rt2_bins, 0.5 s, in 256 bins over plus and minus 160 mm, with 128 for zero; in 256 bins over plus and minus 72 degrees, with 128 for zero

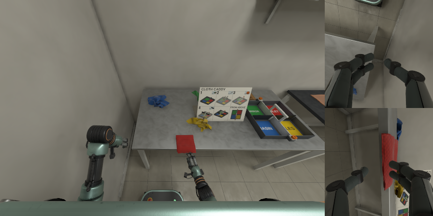R 380 -189 788, 93 21 -31, 31 1 95, 42, tips 0 -30 145, 12 29 147, -12 29 146. L 385 247 986, 20 0 -98, -17 98 -4, 20, tips 0 19 146, 12 -18 146, -12 -18 146. Base. Head 0 49. Camera 130 0 1610, 66 0 -75, 0 -100 0

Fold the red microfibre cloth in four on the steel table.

0 149 134 127 129 127 128 169 128 128 128 128 128 128 128 128 128 128 128 128 128 128 128 215 128 128 128 128 128 128 128 128 128 128 128 128 128 128
